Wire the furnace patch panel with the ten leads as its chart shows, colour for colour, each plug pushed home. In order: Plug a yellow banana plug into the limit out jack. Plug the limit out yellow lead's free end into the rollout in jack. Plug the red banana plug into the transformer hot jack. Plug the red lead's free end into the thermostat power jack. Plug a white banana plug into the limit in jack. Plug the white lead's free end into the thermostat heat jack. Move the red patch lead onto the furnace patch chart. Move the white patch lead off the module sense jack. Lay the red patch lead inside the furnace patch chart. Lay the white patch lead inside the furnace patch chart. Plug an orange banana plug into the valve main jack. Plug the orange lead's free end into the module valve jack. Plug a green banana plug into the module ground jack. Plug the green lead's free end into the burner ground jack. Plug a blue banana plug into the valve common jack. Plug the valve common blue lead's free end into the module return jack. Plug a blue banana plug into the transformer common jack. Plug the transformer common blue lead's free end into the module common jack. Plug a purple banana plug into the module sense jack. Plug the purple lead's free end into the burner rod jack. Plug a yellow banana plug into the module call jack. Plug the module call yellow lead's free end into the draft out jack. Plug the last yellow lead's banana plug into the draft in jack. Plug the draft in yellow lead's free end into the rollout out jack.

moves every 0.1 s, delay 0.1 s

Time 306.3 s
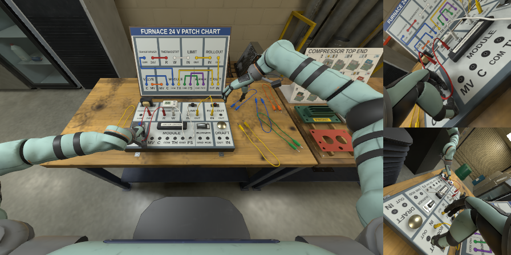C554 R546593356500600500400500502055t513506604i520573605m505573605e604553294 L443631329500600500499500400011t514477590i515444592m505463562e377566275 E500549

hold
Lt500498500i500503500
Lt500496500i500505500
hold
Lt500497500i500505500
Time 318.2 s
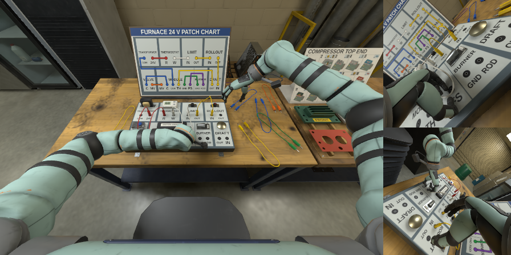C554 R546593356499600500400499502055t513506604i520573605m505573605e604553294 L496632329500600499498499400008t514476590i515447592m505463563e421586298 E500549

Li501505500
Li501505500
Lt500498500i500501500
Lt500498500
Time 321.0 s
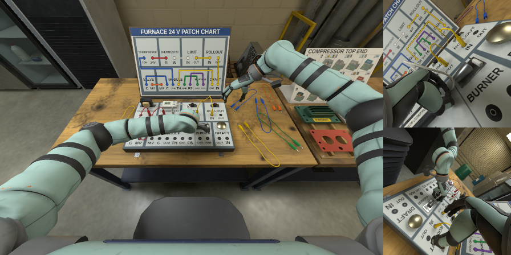C554 R546593356500600500400500502055t513506604i520573605m505573605e604553294 L500631347499600500498500400000t515463591i516452592m505463554e427581302 E500549

Lt500495497i500505497
Lt500497498i500504498m500500501
L499499499i501504498
hold
Lm500501501
Lm500501501
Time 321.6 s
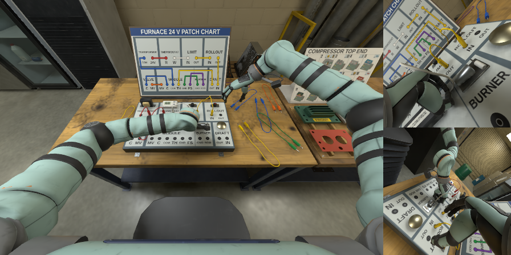C554 R546593356499600500400499502055t513506604i520573605m505573605e604553294 L500631349499600501498500400000t515463591i515452592m505463554e428581303 E500549

Lt500502499i500500499m500501503
Lt499511501i499493499m500500505
Lt498518501i498488500m500501506
Lt499517501m500502504
Lt499513501m500500503
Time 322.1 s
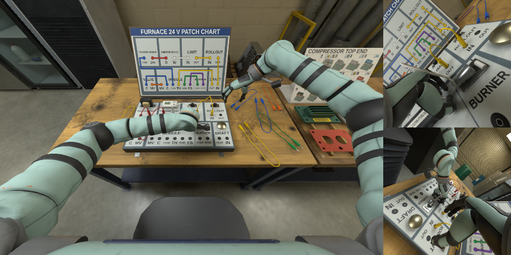C554 R546593356499600500400499502055t513506604i520573605m505573605e604553294 L500631349499600500498500400008t514474591i514444592m505464560e428581303 E500549

Lt500508500i500497500m500499502
Lt500505499
L499498499
L499496499t500500499
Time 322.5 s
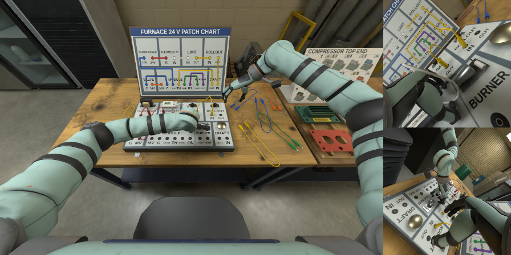C554 R546593356499600500400499502055t513506604i520573605m505573605e604553294 L500631349499600500498500400020t514485591i514439592m505464562e428581303 E500549

L499493499t500498500
L499488499t500497500
L499482499
L499475499500500499500
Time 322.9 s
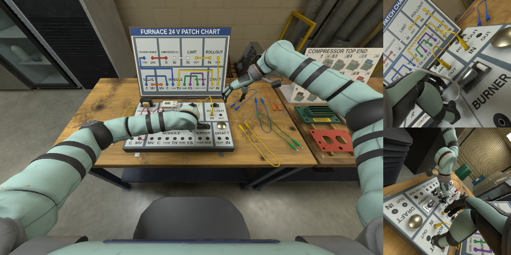C554 R546593356499600500400499502055t513506604i520573605m505573605e604553294 L500628349499600501498501400019t514483590i514439592m505463562e428580303 E500549

L499470499
L499463499e499481509
L499458499499500500500
L496458498
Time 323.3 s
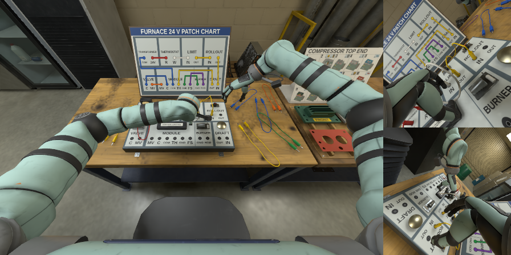C554 R546593355499600500400499502055t513506604i520573605m505573605e604552294 L500613348500600501498501400018t514482590i514439592m505463562e426574306 E500549

L490462496t500498500i500503500
L481473492t500499500i500501500
L472484489t500497499i500504499m500500499
L464496487t500497500i500502500m501500500
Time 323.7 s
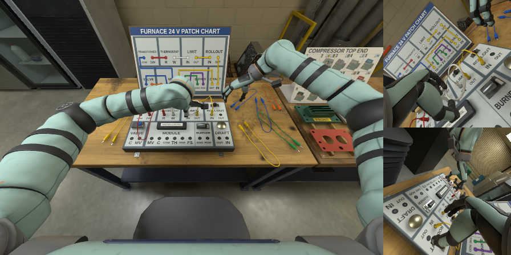C554 R546593355499600500400499502055t513506604i520573605m505573605e604553294 L494600346501600500498500400016t514481590i514441592m505463562e421566308 E500549

L457504485t500499500i500503500m500500499
L454508483i500501500m500500501
L454510482t500499500i500502500m499500500
L454510483t501496499i501504499m500500499
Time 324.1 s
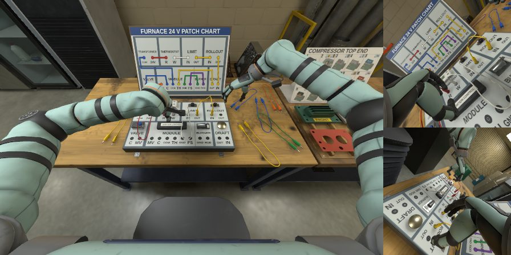C554 R546592355499600500400499502055t513506604i520573605m505573605e604553294 L476602340501600500498500400013t514480590i514443591m505463562e404566301 E500549

L454510483t501499500i500499500m500500501
L453510482m500500501
L455510483t500501501m500500501
L459509485
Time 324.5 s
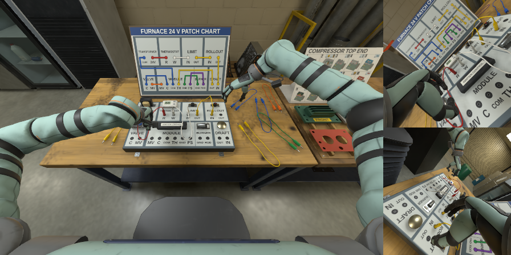C554 R546592356499600500400499502055t513506604i520573605m505573605e604553294 L455606333501600500498500400012t515478590i514443591m505464563e386565286 E500549

L465507487
L476505490
L486502494
L494500497
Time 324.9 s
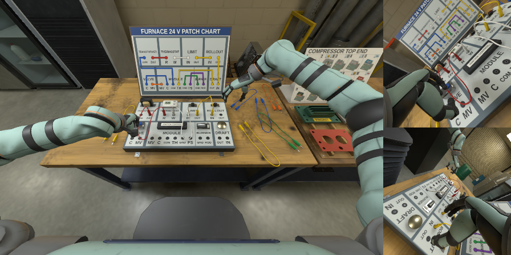C554 R546592356500600500400500502055t513506604i520573605m505573605e604553294 L442610329501600500498500400012t514478591i514443591m505464563e375561272 E500549

hold
hold
hold
hold
B503497500
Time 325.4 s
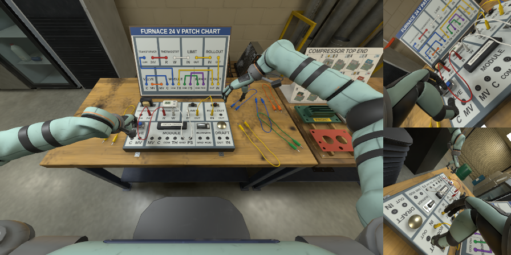C554 R546592356500600500400500502055t513506604i520573605m505573605e604553294 L441610329500600500498500400012t514478591i514443591m505464563e373560271 E500549

B511488501
B520479502
B523475502
B519479502
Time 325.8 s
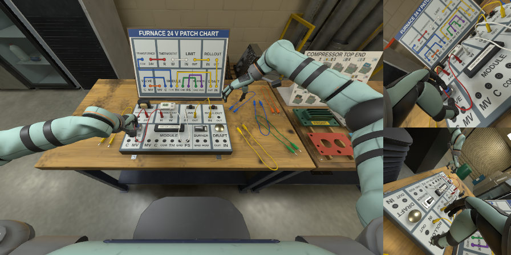C553 R547592357500600500400500502055t513506604i520573605m505573605e604553295 L442610330501600500498500400012t514478591i514443591m505464563e374560272 E500549

B510489501
hold
hold
hold
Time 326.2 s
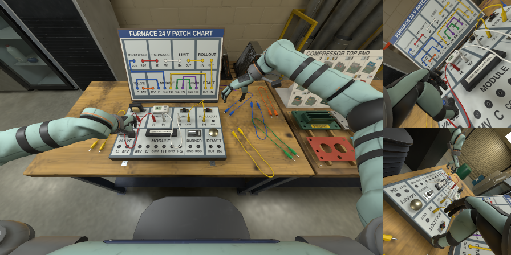C554 R545593355499600500400499502055t513506604i520573605m505573605e603552293 L440610327500600500498500400012t514478591i514443591m505464563e372559269 E500549

hold
hold
hold
hold
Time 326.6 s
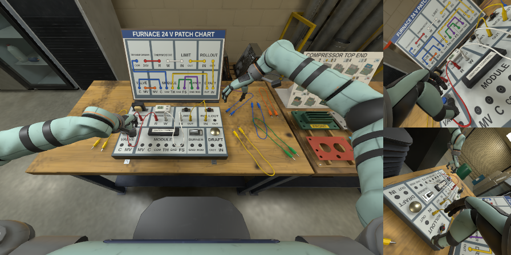C554 R546593356500600500400500502055t513506604i520573605m505573605e604553294 L441610329500600499498499400012t514478591i514443591m505464563e373560271 E500549

hold
hold
L494505493t500499500i500501500
L489513489
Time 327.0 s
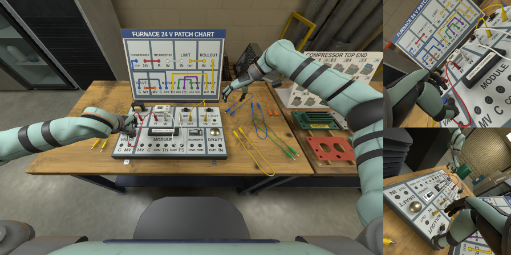C554 R546592356500600500400500502055t513506604i520573605m505573605e605553294 L441610328501600500498500400012t514478591i514443591m505464563e374560271 E500549

L485521485
L483527482
L487527485501501500500
L492524490
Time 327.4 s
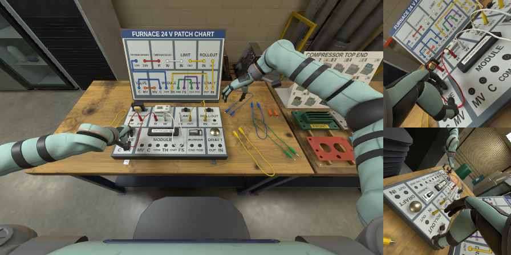C554 R546592356500600500400500502055t513506604i520573605m505573605e604553294 L433621322500600500498500400011t515477591i514443591m505464563e370560262 E500549

L497519495
L499515499
L500511500
L501507499
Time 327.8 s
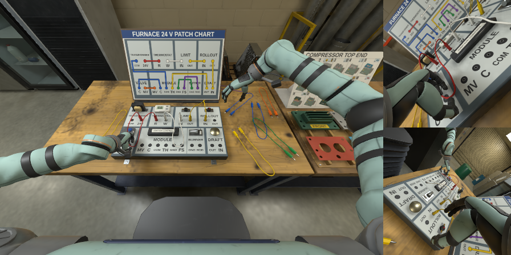C554 R546592356500600500400500502055t513506604i520573605m505573605e604553294 L432629321501600500498500400011t515477591i514443591m505464563e369565259 E500549

L501503498
hold
L500498499
Lt500498500i500502501
Lt500496500i500505501
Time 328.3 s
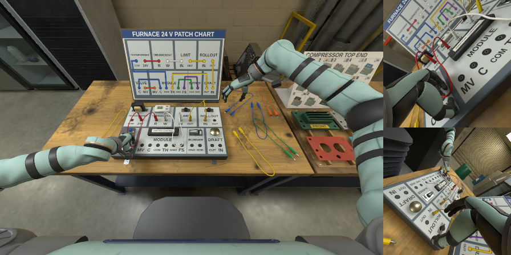C554 R546592356500600500400500502055t513506604i520573605m505573605e604553294 L432631321501600500498500400011t515477591i514443591m505464563e370567259 E500549

hold
Lt500497500i501506500
Li501506500
Lt500498500i501506500
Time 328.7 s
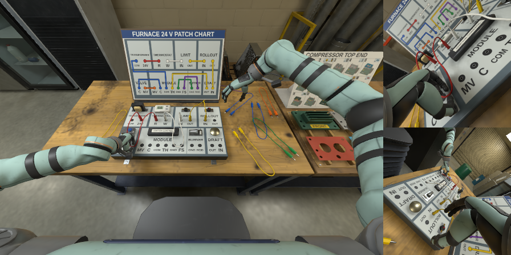C554 R546592356500600500400500502055t513506604i520573605m505573605e604553294 L432631321501600501498501400005t515474591i515448592m505464563e370567259 E500549

Li501506500
Lt500498499i501506499
Lt500497499
Lt500496500i500504499
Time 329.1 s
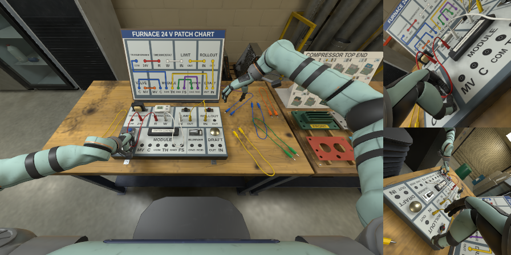C554 R546592356500600500400500502055t513506604i520573605m505573605e604553294 L432631321501600500498500400000t515472591i516455592m505464563e370567259 E500549

Lt500496500i500505498
Lt500495500
Lt500499499i500501499
Lt500497498i501504497m500500499
Lt500496498m500500497
Lt500496498
Lm500500497
Lm500500497
L501499499
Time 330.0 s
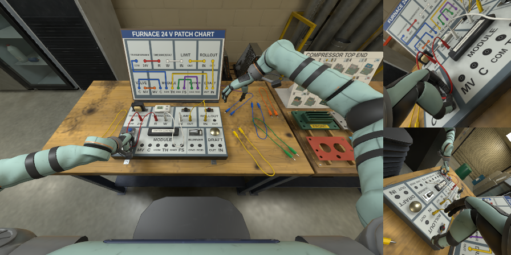C554 R546592356500600500400500502055t513506604i520573605m505573605e604553294 L432631321501600500498500400000t515470591i516457592m505463559e370567259 E500549

Lm500500497
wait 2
L501496500
L501493500
L501486500
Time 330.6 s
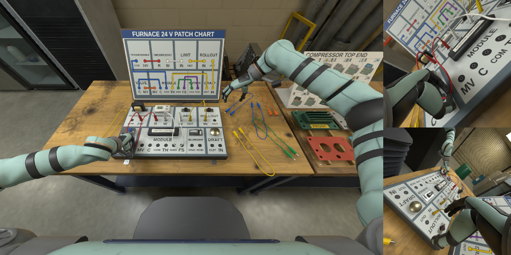C554 R546592356500600500400500502055t513506604i520573605m505573605e604553294 L432631321501600500498500400000t515470591i516457592m505463556e370567259 E500549

L502479501501500501500
L504472503503500501500
L506465505505499500500
L507460507506499500500
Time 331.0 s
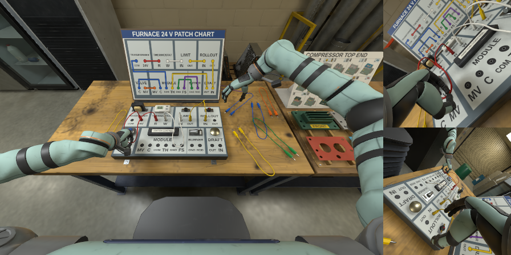C554 R546592356500600500400500502055t513506604i520573605m505573605e604553294 L433622322500600503498503400000t515470591i516457592m505463556e369563260 E500549

L509458511507500500500
L509458516508500500500e504487514
L508459519508500500500
L508461524507500500500
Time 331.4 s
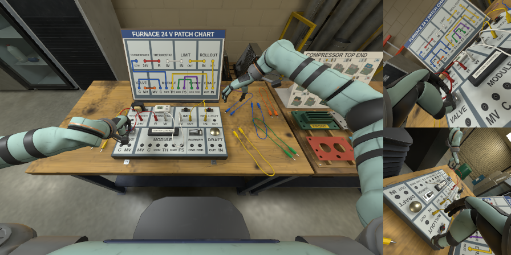C554 R546592356500600500400500502055t513506604i520573605m505573605e604553294 L437605327500599513498513401000t515470591i516457592m505463556e370556264 E500549

L508464528507500500500
L508468531508500500500
L508472534508500500500
L507477537508500500500
